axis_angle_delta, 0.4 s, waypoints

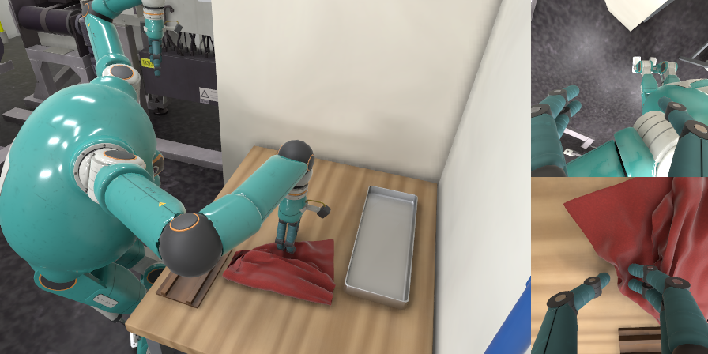R 443 -335 903, 0 0 -100, -58 -81 0, 24, tips 0 -21 145, 12 20 146, -12 19 146. L 197 327 1101, -10 -1 -99, -1 -100 1, 106, tips 0 62 145, 12 -61 146, -12 -61 146. Base. Camera 208 -950 1583, 21 77 -60, 97 -26 1

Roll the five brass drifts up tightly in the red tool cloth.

right position: -0.6 -0.7 2.9; rotation: -0.80 0.61 0.01 2.7; gripper: 2.2; thumb: 0.0 0.0 0.0; index: 0.0 0.0 0.0; middle: 0.0 0.0 0.0
left position: 0.0 0.0 0.0; gripper: 10.7; thumb: 0.0 0.1 0.0; index: 0.0 0.1 0.0; middle: 0.0 0.0 0.0
base: 0.0 0.0 0.0
